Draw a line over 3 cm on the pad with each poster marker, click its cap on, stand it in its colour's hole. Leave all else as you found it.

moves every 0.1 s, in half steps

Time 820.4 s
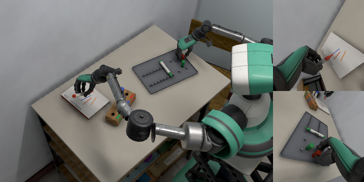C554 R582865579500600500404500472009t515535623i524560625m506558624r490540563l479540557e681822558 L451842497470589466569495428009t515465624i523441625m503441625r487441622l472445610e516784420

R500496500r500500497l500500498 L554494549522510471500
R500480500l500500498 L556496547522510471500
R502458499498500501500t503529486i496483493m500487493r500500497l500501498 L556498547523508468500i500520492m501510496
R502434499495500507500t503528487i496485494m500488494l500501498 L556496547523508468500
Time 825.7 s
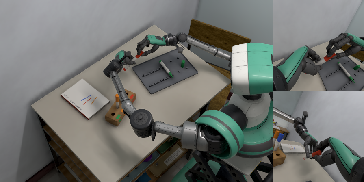C554 R520833554433570473427431502009t515536623i524560625m506558624r490543556l478542551e648837549 L508839549566568532539505408009t513465624i519441625m504442625r487442621l472445610e520807436

hold
L497502500t504466484
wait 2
R500498500t503527488i497485494m499487494 Lt503474489i500514495m500507497r501503499
R499500498t503525490i497486495m499488495 Lt501491497i500505498m500503499r500501500
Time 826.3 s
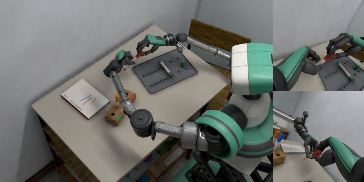C554 R520833555433570473427431502009t515536623i524560625m506558624r490543556l478542551e648837549 L508839549566568532539505408009t513465624i519441625m504441625r487442622l472445610e521807436

R499500498t503523491m500489495 Lt500501500i500499500m500499500r500499500l500499500
Rt503522491i497487495 Lt500501500i500499500m500499500r500499500l500498500
Rm500490495 Lt500501500i500498500m500498500r500498500l500497500
R504498502t502521491i497488495 L499496498t500501500i500498500m500498500r500497500l500497500
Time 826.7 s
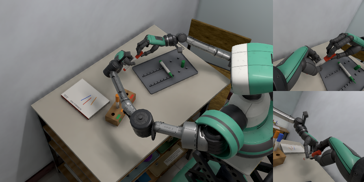C554 R520833554433570473428431502009t516535623i524560625m506558624r490543556l478542551e648837549 L508839549566568532539505408014t513468624i519439626m504440626r487440622l473443610e521807436

R518496506t501520492 L491486492501500502500t500505500i500495500m500495500r500494500l500493500
R529492510502500496500 L482476479501502502500t501507500i501494500m500494500r500493500l499489500
R517486489507502489500i498487496m500491496 L484472450504510507500t502505500i501496500l500490500
R492482462511504483500t501519493 L492470426506520513500t502502500
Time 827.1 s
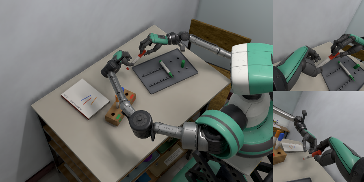C554 R524832555435572475425433501009t516536623i524561625m506558624r490543556l478542551e651835550 L505836545566569531537507407025t514474624i520433625m504434626r487433622l472433610e519806432

R468482440513504478500 L493454414507526518500i501500500
R456482432516506476500 L489434415507530518500t500499500
R454482429516506476500 L486430412507530520500
R455482434516508476500 L485444405507532520500e490474445
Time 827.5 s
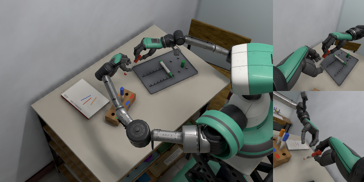C554 R517829543447583486416446498009t516535624i525560626m506558624r490543556l478542551e642829552 L503825527561576523518515403025t515473624i521433625m504433626r487432622l473431610e516803420

R455484434515508474500 L483464396507532520500e494482440
R453482432516506476500 L481478390508532519500e498488436
R455484431516506476500 L478492387508530519500
R455484431516506476500 L481498388507530518500
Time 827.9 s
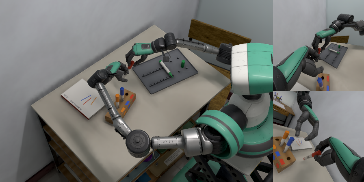C554 R509827532460591496409459497009t516535624i525560626m506558624r490543556l478542551e626821548 L500820508554583516498521402025t515473624i521433625m504433626r487432622l473431610e516800407

R455486431516506476500 L483500389507530518500
R460486431516506476500 L482502392507528518500
R480494436514506483500 L484502409504524515500
R502502443511504488500 L490504432503518510500
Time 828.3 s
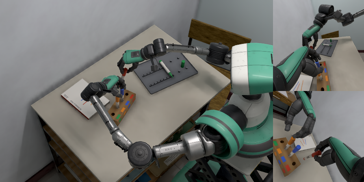C554 R501824519476597508403476498009t516535624i525560626m506558624r490543556l478542551e612812539 L497821486545589511477524406025t515473624i521433625m504433626r487432622l473431610e518800395

R525510458507502496500 L496502464
R540512469506502500500e517514514 L501500489500504503500
R543516477503500503500e525518521
R539514481501500504500
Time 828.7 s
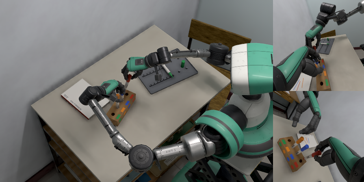C554 R507827510477596514403477498009t516535624i525560626m506558624r490543556l478542551e614814540 L496821480542590509470524408025t515473624i521433625m504433626r487432622l473431610e518800393

R524508488
R510504494
hold
hold
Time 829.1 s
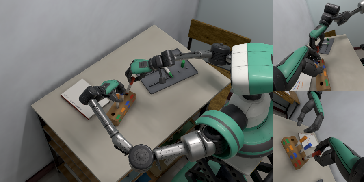C554 R510828509476596514403476498009t516535624i525560626m506558624r490543556l478542551e616816542 L496821480542590509470524408025t515473624i521433625m504433626r487432622l473431610e518800393

L500500500
hold
R500502500
R499508498501498502500
R499512498
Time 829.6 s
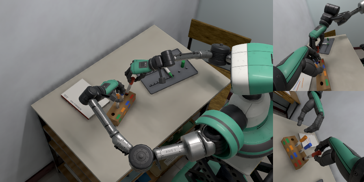C554 R510829509476596514403476498009t516535624i525560626m506558624r490543556l478542551e616816542 L496821480542590509470524408025t515473624i521433625m504433626r487432622l473431610e518800393

R500512500
R503510500
R506508498
R505504496499500498500
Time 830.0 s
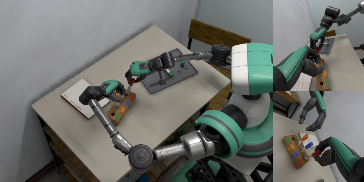C554 R511831508475596514403476497009t516535624i525560626m506558624r490543556l478542551e617817542 L496821480542590509470524408025t515473624i521433625m504433626r487432622l473431610e518800393

R500502500496500495500
R490500506494500490500
R476500512490500482500
R467500517489500478500t500520492i497489496m500491495
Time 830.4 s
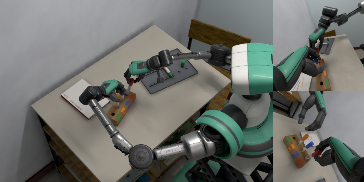C554 R509831509482598510402482498009t516535624i525560626m506558624r490543556l478542551e614815540 L496821480542590509470523408025t515473624i521433625m504433626r487432622l473431610e518800393

R464504517488500476500e460460471
R472502513490500482500e469460479
R485500507495500491500
R497498503
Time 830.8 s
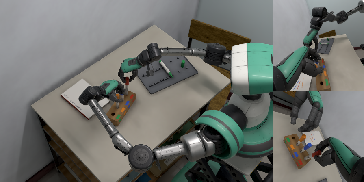C554 R504832512495600504400495499009t515535624i525560626m506558624r490543556l478542551e608809536 L495822480542590509470524408025t515473624i521433625m504433626r487432622l473431610e518800393

hold
hold
hold
R500510500
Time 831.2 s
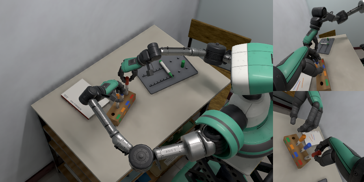C554 R504832512495600504400495499009t515535624i525560626m506558624r490543556l478542551e608809536 L496821480542590509470524408025t515473624i521433625m504433626r487432622l473431610e518800393

R500518500
R500526500
R501526502
R501526502
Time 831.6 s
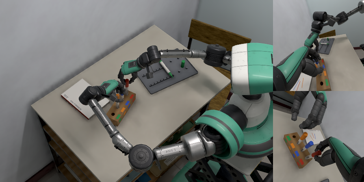C554 R504837512495600504400495499009t515535624i525560626m506558624r490543556l478542551e609811536 L496821480542590509470524408025t515473624i521433625m504433626r487432622l473431610e518800393

R502522499
R502514499
hold
hold
hold
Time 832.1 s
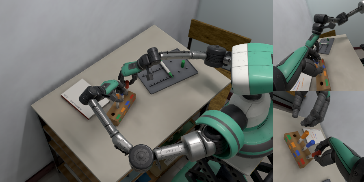C554 R504840512495600504400495499009t515535624i525560626m506558624r490543556l478542551e609813536 L496821480542590509470524408025t515473624i521433625m504433626r487432622l473431610e518800393

R500502500t500515495i498492497m499493497 Lt500498500i500503500m500503500r500503500l500502500
R500500500t500505499i499497499m500497499 Lt501495499i500503499m500502499
Rt500499500i500501500m500501500 Lt500498500i500502500m500502500
Rt500499500i500501500 Lt500495499i500503499m500502499
R500500500t500498500i500502500m500502500 Lt501489497i500506499m500504499
